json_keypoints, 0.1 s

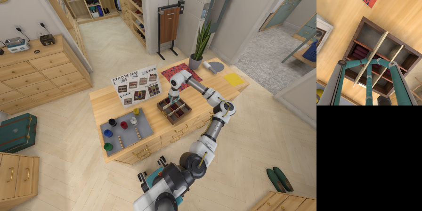R 505 -459 77, 1 0 -100, -100 -5 -1, 1, tips 0 -10 199, 4 3 199, -5 3 198. Camera 123 -49 923, 43 -29 -85, -56 -83 0
{"arm": {"points": [503.4, -459.3, 196.5, 515.1, -458.8, 76.6, 494.5, -459.7, 76.4], "thumb": [0.0, -9.6, 199.2], "index": [4.0, 2.6, 198.9], "middle": [-5.1, 2.8, 198.2]}}

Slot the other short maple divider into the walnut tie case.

{"arm": {"points": [503.9, -457.7, 177.3, 520.9, -457.4, 57.5, 489.0, -458.9, 57.2], "thumb": [0.0, 8.8, 192.2], "index": [-6.0, -14.4, 191.9], "middle": [5.9, -10.2, 192.2]}}
